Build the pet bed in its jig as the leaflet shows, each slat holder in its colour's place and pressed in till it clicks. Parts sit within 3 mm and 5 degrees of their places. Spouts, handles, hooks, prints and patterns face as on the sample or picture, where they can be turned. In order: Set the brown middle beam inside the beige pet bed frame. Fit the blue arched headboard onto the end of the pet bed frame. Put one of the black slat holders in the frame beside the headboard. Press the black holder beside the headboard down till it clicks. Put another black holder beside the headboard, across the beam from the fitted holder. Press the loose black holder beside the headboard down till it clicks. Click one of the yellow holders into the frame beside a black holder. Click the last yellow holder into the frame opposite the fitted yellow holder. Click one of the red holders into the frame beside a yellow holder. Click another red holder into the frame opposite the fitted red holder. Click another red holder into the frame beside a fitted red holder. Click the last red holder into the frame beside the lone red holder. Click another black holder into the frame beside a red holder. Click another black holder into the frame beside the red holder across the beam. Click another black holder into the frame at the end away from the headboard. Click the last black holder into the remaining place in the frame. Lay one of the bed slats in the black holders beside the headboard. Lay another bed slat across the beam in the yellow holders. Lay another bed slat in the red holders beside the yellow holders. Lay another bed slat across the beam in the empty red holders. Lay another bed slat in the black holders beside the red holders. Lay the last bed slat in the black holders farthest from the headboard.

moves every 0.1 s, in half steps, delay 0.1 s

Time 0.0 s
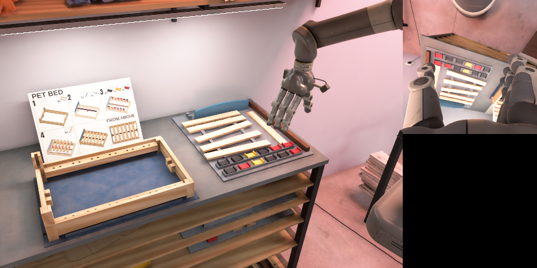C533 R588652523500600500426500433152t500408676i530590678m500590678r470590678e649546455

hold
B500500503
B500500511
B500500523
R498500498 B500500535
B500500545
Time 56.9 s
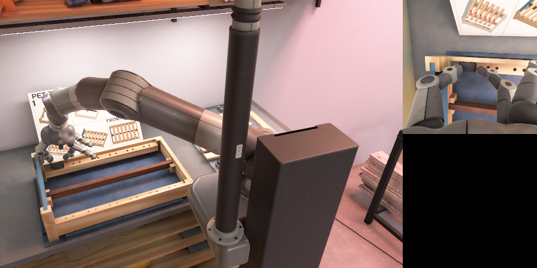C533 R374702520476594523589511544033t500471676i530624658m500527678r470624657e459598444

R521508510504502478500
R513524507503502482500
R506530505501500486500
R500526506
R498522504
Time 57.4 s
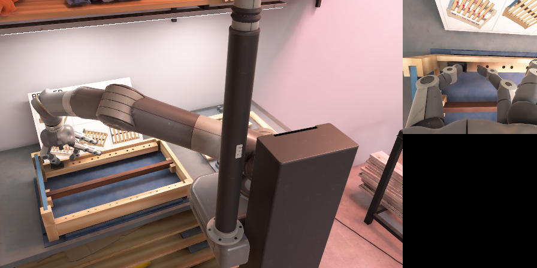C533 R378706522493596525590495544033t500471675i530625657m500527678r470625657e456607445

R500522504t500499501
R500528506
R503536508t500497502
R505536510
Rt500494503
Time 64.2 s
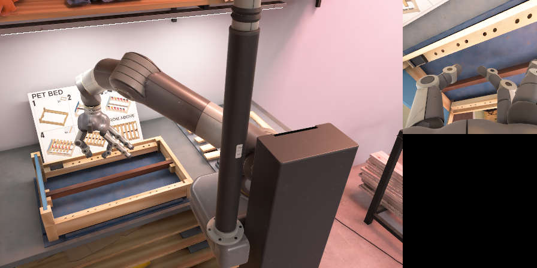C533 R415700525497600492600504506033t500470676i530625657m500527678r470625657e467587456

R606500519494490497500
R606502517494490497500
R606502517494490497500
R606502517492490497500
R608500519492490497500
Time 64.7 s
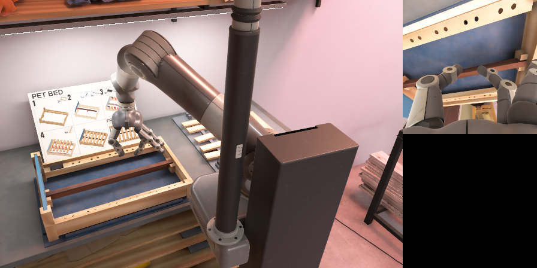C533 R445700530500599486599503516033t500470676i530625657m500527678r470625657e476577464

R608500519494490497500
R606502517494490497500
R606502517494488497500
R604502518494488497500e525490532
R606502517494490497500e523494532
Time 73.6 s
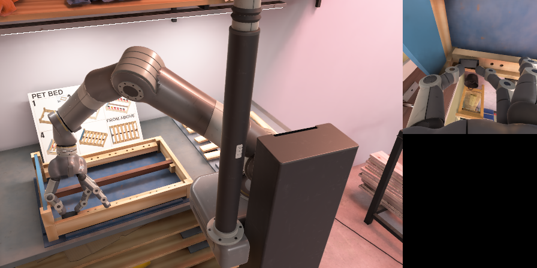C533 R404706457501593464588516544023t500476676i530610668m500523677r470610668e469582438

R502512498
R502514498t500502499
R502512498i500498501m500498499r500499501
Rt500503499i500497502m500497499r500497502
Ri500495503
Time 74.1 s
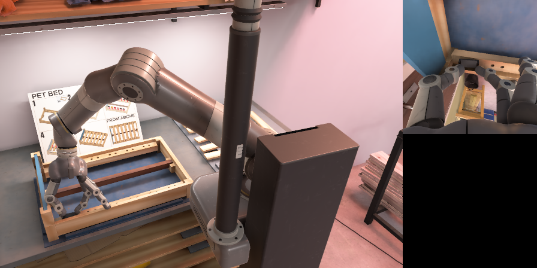C533 R404707457500593464588516544024t500476675i530609669m500523677r470610669e469582438

hold
R502504500i500499501r500499500
R500500500t500499500i500508495m500500501r500504497
R500494500t500496500i500516489m500503501r500506496
R500486502t500495500i500515489m500504501r500514489
R504482504i500511491m500504501r500512490
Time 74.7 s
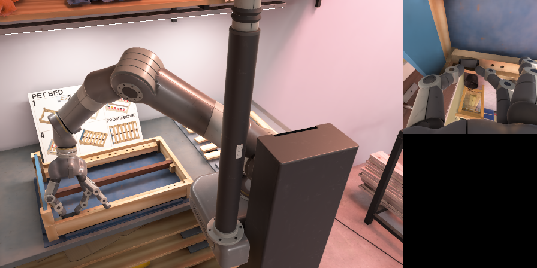C533 R404706457501593464588516544027t500474675i530617663m500524678r470614666e469581438

R511480507502496500500
R513486509506490500500m500501500
R509494509512484501500
R507498509516478503500
R509498509518474505500
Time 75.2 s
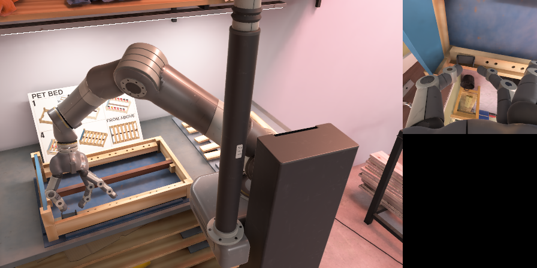C533 R406702459503596471584513553033t500471675i530625657m500527678r470624657e472578436

R509500509519472507500
R507506507519472507500
R504510506519472507500
R500512502519472509500
R500512502517476509500
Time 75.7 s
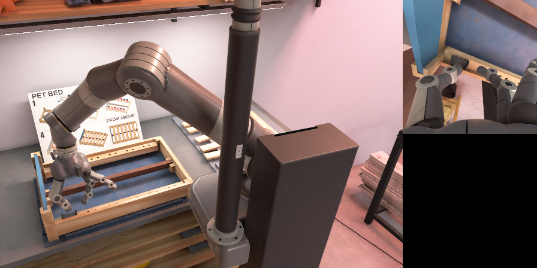C533 R407704462502599489566507575033t500471675i530625657m500527678r470624657e475576430

R498512500513480507500
R498514500508488505500
R500518498
R502520500
R502520502500500500500e492512495
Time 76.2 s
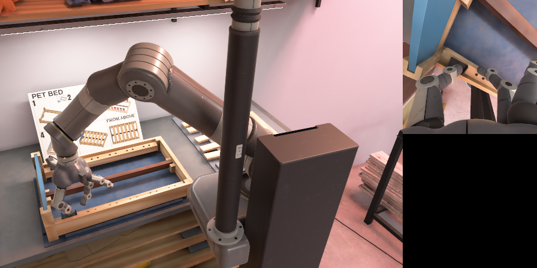C533 R407708462498600497555504583032t500471675i530625657m500527678r470624657e475576428

R504524502t500499501
R504528502
R504528504
Rt500499502
hold
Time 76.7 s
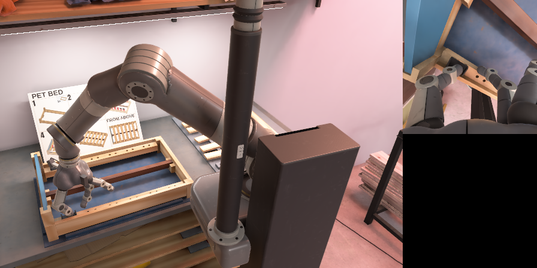C533 R407709462496600495555506583032t500471674i530625657m500527678r470624657e474576428

Rt500499503
hold
R504516502t500498503
R502502502
R500484502
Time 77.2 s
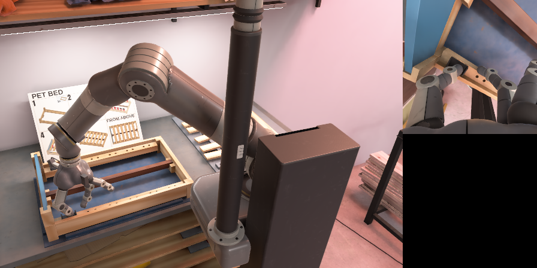C533 R407709462496600495555506583033t500471676i530625657m500527678r470624657e475576428

R500464500
R508456503t500500499
R523466510t500501499
R542478525502504500500t500501499
R565488539502506500500
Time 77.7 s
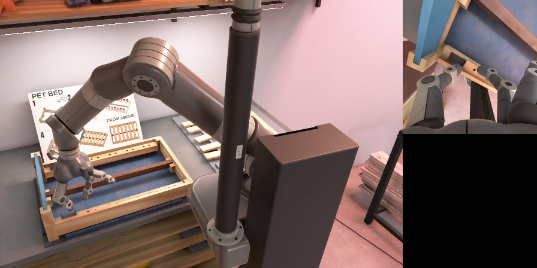C533 R409701463498600497555504583033t500470677i530625657m500527678r470624657e479572427

R582494549502508502500
R591498557500510502500
R593500559500510500500
R593502559502508500500
R593502557502508500500
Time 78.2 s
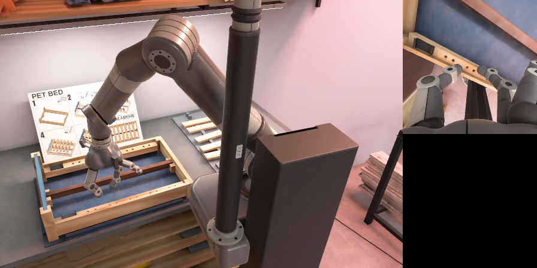C533 R434700479496600498562504578033t500471676i530625657m500527678r470624657e491560436

R595500556502510500500e530476524
R595500556502510500500
R593502555502510500500
R593502557502510500500
R593502559504508500500
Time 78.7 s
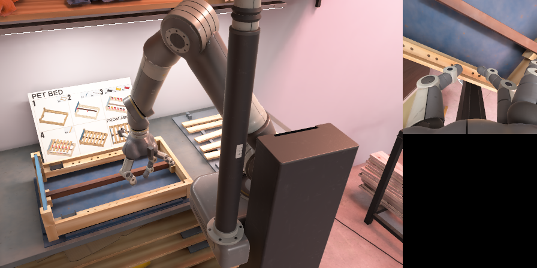C533 R460700494495600500569503572033t500471676i530625657m500527678r470624657e501553445

R593502557504508500500
R593500557502510500500
R593500557502510500500
R591502557502510500500
R593502555502510500500
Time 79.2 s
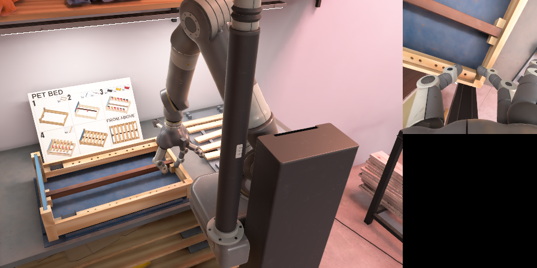C533 R486700511494600503575503566033t500471676i530625657m500527678r470624657e509550456

R593502557502508500500
R593502557504508500500
R593504559504510500500
R593504557502510498500
R593504557502510498500e510510545
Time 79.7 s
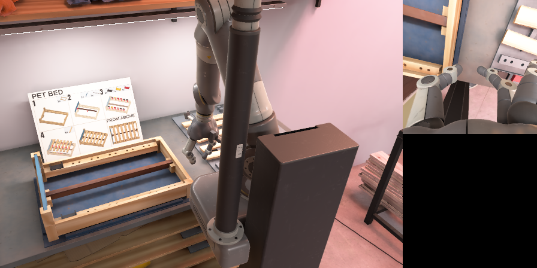C533 R512701527493600505580502560033t500471676i530625657m500527678r470624657e516551469

R591504557502510500500e512512547
R593502557504510500500e518514551
R593504557504508500500e520514553
R593504557502508500500
R593504557502510500500
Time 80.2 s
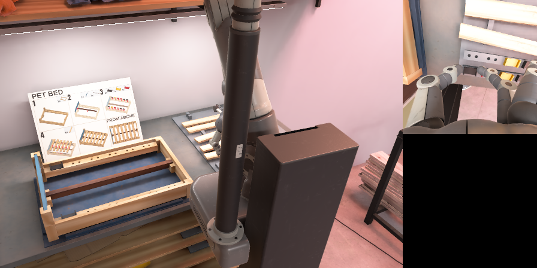C533 R537702543493599508585502553033t500471676i530625657m500527678r470624657e521555484

R593504557504510500500
R586506551504508500500
R574512544502508500500
R553518534502506500500
R528524520
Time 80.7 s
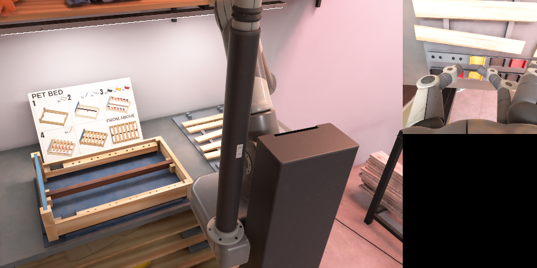C533 R560704557493599510589502545033t500471676i530625657m500527678r470624657e529561498

R513520507
R502510500
R500502500
hold
hold
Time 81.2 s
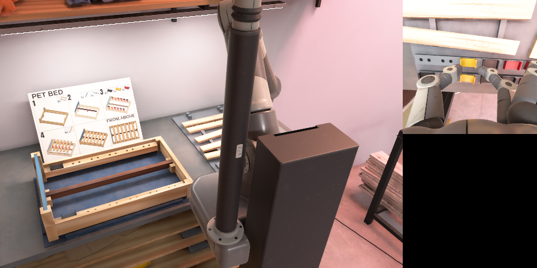C533 R563708559494599510589501545033t500471676i530625657m500527678r470624657e530563501

R498524500
R498546500
R500542500
R500524500
R500510498
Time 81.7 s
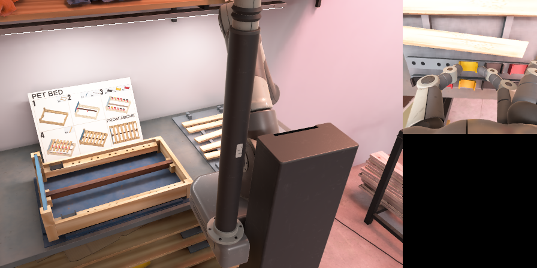C533 R563716559494599510589501545032t500471676i530625657m500527678r470624657e531567506

hold
Rt500499500
Rt500504500m500496500
Rt500505500m500495500
Rm500495500
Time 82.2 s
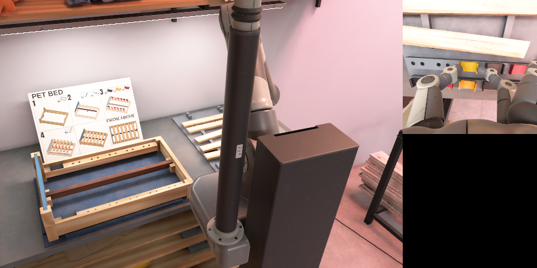C533 R562716559493599510589501545029t500473676i530625657m500525678r470624657e531567506

Rt500505500m500501500
Rt500506500m500501500
hold
Rt500503499i500499501m500493498r500499501
Rt500504498i500496503m500489497r500497503
Ri500493506r500495505
R500502500t500504499i500493506m500492498r500492506
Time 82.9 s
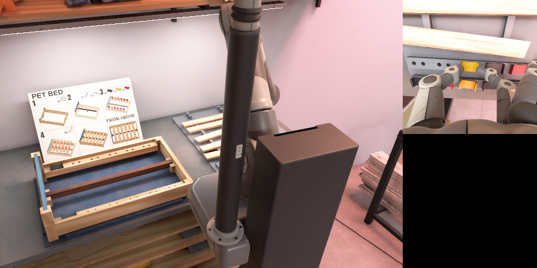C533 R563716559493599510589501545024t500476676i530623659m500523678r470623658e531567506

R500496500t500506498i500492506m500491497r500492506
R500486500i500492506r500492506
R498474498i500492506r500492505
R490464497i500492505r500492505
R474460496500500498500i500495503r500492505
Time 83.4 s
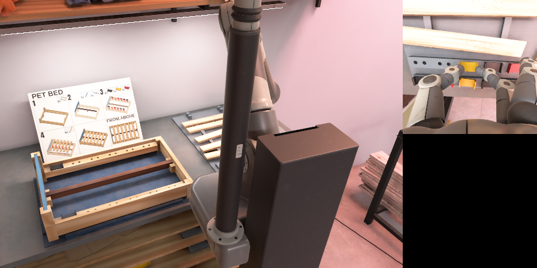C533 R562712558494599511589501545023t500476676i530611669m500522678r470610668e530564502

R447464490r500492505
R420472484500500500500i500496502r500492504
R404480482i500495503r500491504e450484452
R398484482
R394486481i500496502r500496503
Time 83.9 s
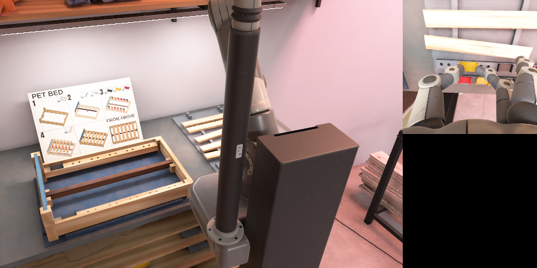C533 R546704555494599511589500545023t500476676i530603673m500522678r470599674e521559492

R396486480
R396488480
R396488482i500498501
R396486482
R396486480
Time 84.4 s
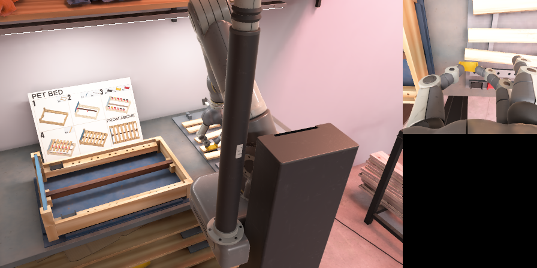C533 R517700550494599511589500545023t500476676i530599675m500522678r470595677e509557478

R396488480
R394490481
R394492481e457514461
R394492481e455518464
R394494481e459518467
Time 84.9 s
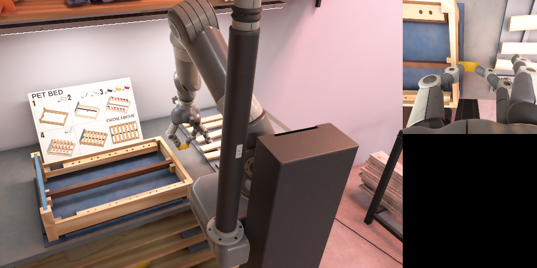C533 R487697544494599511589500545023t500476676i530598675m500522678r470595677e497559466

R396496480e460520471
R396498480e460524473
R394498481e460526473
R396498480e460530475
R396496480e462532477
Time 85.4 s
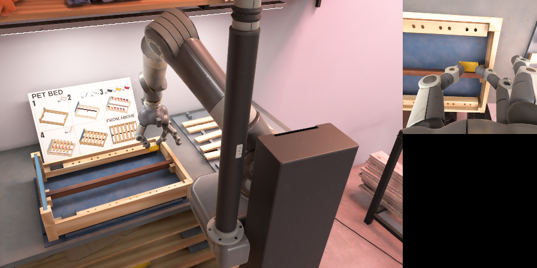C533 R455696538495599511590500545023t500476676i530598675m500522678r470595677e483567456

R396496480e462534481
R394496481e462534483
R394498481e463538485
R396498480e463542489
R396496482e465544493
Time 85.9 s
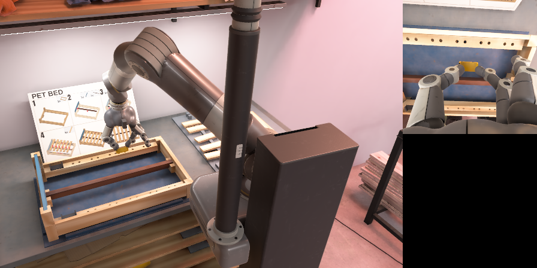C533 R426695532495599510589500545023t500476676i530598675m500522678r470595677e472578451

R396496482e465546495
R396498480e466550499
R398500480e466552505
R410504483e471550508
R427510488498500504500e477546510
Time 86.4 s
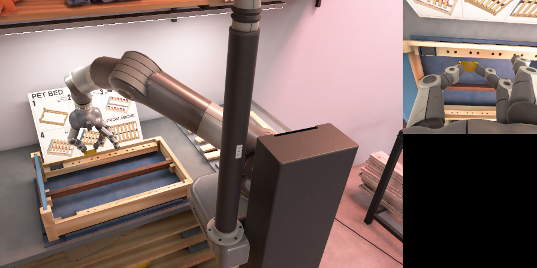C533 R400694527495599511589500545023t500476676i530598675m500522678r470595677e464590451

R455518494
R480524498
R494516498
hold
hold
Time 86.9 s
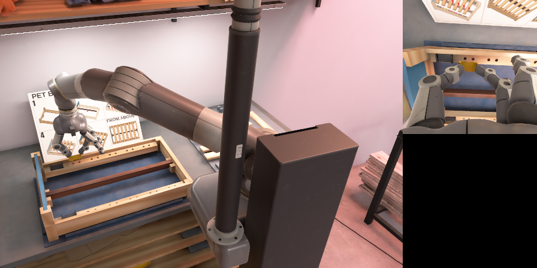C533 R388699525494599510590501545023t500476676i530598675m500522678r470595677e460599453

hold
hold
R497510510t500509497m500486495r500502499
R493522519t500513496m500481493r500501499
R495526514500498500500m500480493
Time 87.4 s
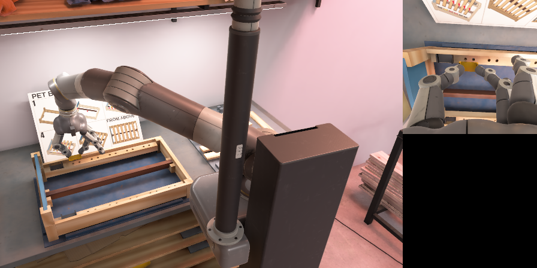C533 R388700526493599510589502545023t500476676i530598675m500522678r470596676e459601455

R498520506t500511496i500499500m500483494r500499500
R500512502t500507498m500489497r500498501
R500512500t500505498i500498500m500492497
R500516500i500497501r500499500
R502522500t500506498i500498501m500490497
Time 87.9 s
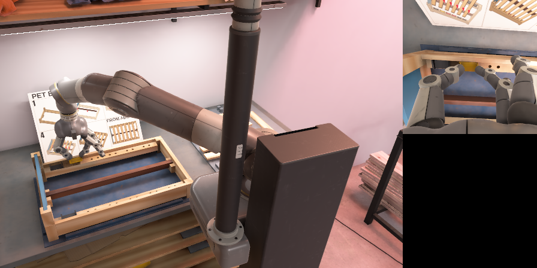C533 R387705528493599510589502545023t500476676i530596676m500522678r470594677e458603456

R502528500t500508497m500489496
R500530500t500509497m500487496r500501500
Rt500511497m500485495
Rt500512496m500482494
Rt500513496m500480493
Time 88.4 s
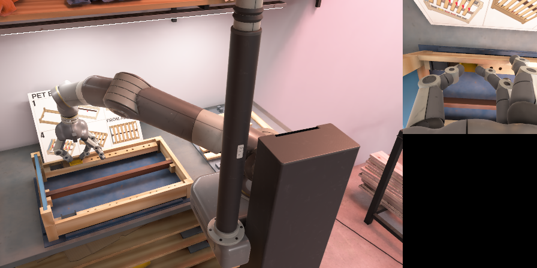C533 R387707528492599510589502545023t500476675i530595676m500522677r470595676e458604456

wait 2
R500508500t500509497i500506497m500486495r500508496
R502494500t500501500i500521488m500496499r500517491
R502478500t500496501i500523486m500504501r500521487
R504462500t500495501i500519486m500506501r500518488
R516462501i500513490m500506501r500514489
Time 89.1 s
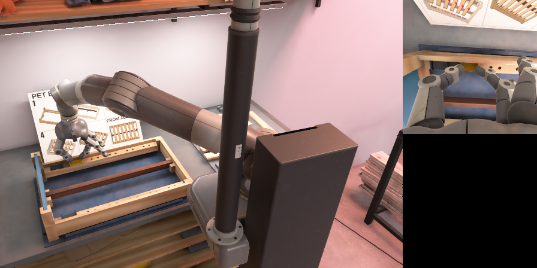C533 R387704528493599510589502545026t500474676i530615665m500523677r470613666e459602456

R534474503r500509493
R563484507498500498500t500499500m500501500
R587490509
R603496510496500496500
R607500509
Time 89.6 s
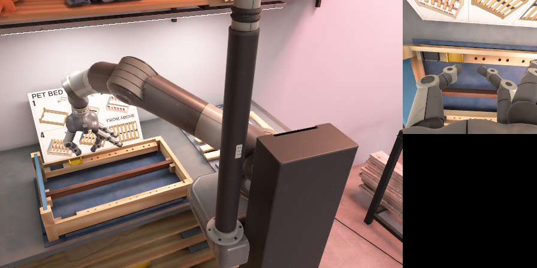C533 R403699529493599509589502546033t500471676i530625657m500527678r470624657e466588454

R607504511496500496500
R609502511496502496500e531460506
R609502511496502496500e531462508
R607502511496500496500e533462513
R607502513496500496500
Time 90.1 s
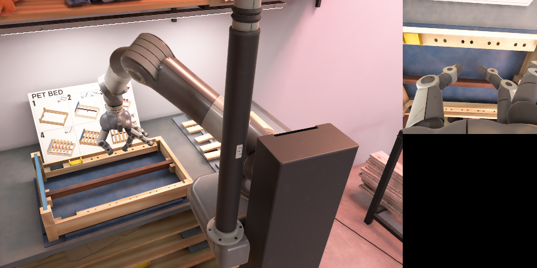C533 R433700532495600505589502545033t500471676i530625657m500527678r470625657e475575456

R609502511496500496500
R609502511496500496500
R607500511496500496500
R607500511496500496500
R607502511496500496500
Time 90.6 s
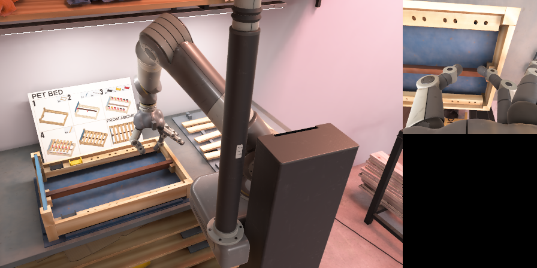C533 R463700536497600501589502545033t500471676i530625657m500527678r470625657e486566463

R607502511496500496500
R607502509496500496500
R609502509496500496500
R607502511496500496500e526492528
R607502511
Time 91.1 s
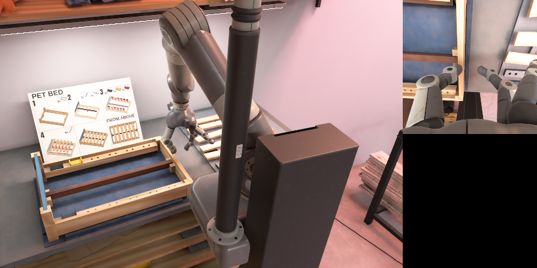C533 R494700539500600498589502545033t500471676i530625657m500527678r470625657e496562471

R607504511498502496500
R609504511496502496500
R609504511496500496500
R607502511496500496500
R607502511496500496500
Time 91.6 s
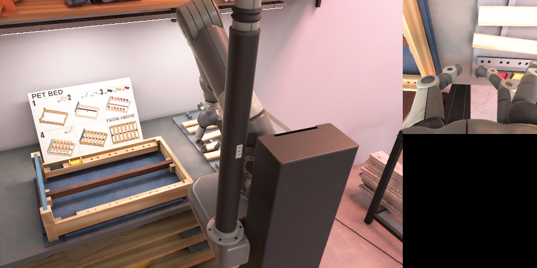C533 R524702542502600494589501545033t500471676i530625657m500527678r470625657e506560482

R607504511
R607504511496500498500
R607504511496500496500
R605506511498500496500
R593510508498500496500e528520544
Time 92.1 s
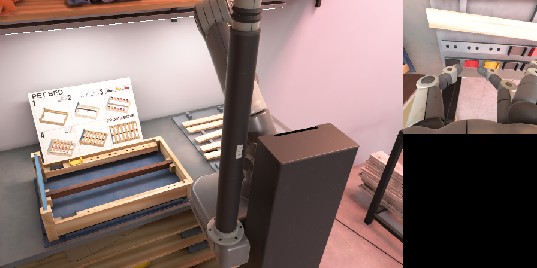C533 R554703545503599490589501545033t500471676i530625657m500527678r470625657e517563495

R577514508e521522540
R548520504498500498500e515520535
R522524502
R506516502
R500506500
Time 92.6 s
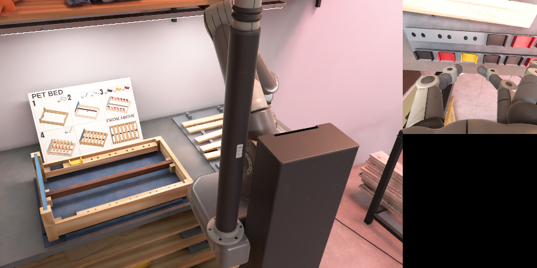C533 R569707547504599488589501545033t500471676i530625657m500527678r470625657e521567503

hold
hold
R500524500500510500500
R500546500500518500500
R500542502500512500500
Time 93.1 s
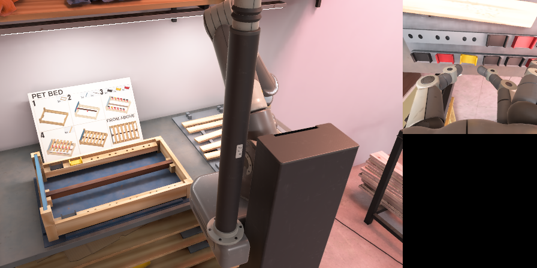C533 R569712546504599488591501540033t500471676i530625657m500527678r470625657e520571507

R500524500
R500510498
hold
hold
Rt500504500m500496500
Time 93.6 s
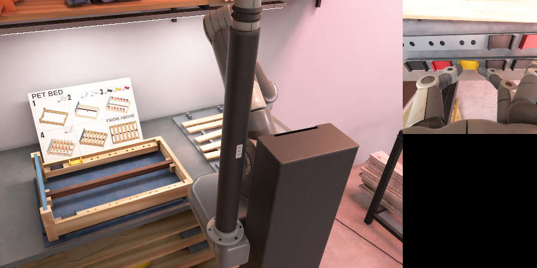C533 R568716547503599488593501537032t500472676i530625657m500527678r470625657e521573509

Rm500495500
Rt500504500m500495500
Rt500505500m500500499
Rm500500499
Rt500505500
Rt500501500m500498500
Rt500504499i500498502m500493499r500498502
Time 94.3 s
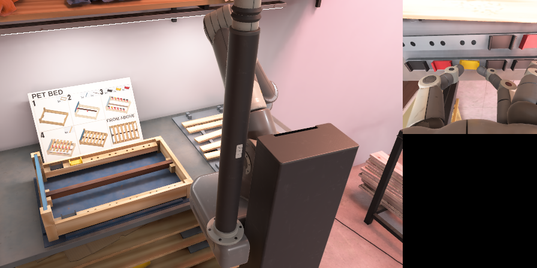C533 R568716547503599488593502537028t500475676i530625657m500526678r470625657e521573509

Rt500505498i500494505m500492498r500494505
R502500500i500492506m500492498r500493506
R502494500i500493506m500492498r500493506
R500484500t500505499i500492506m500493498r500492506
R498472500i500492506m500492498r500492506
R490464495t500504499i500492505m500494498r500494504
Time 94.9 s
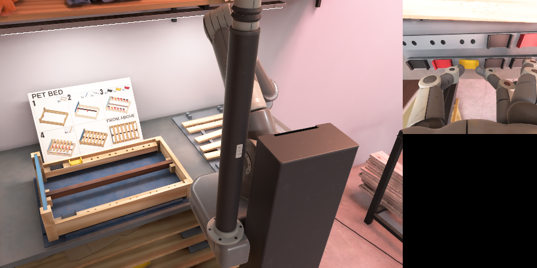C533 R569713547504599488593501537023t500476675i530614666m500523678r470614666e521572507

R477460486t500502499i500495503m500497499r500495503
R450464472r500499501
R426472460r500499500
R412480451500498500500t500503499i500499500m500496499r500501499
R406484450i500498501m500495498
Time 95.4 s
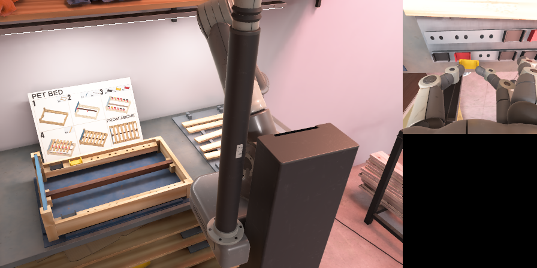C533 R553704538504599489593501538023t500476675i530607670m500523678r470609669e514561491

R405484448498498500500i500497501m500496499r500497501
R405486448m500495498r500496502
R403486448498498500500t500504499i500497502m500494498r500494503e474480428
R405486448t500505499i500496503m500493498r500494504e478482428
R403486446i500494503m500492497r500493504
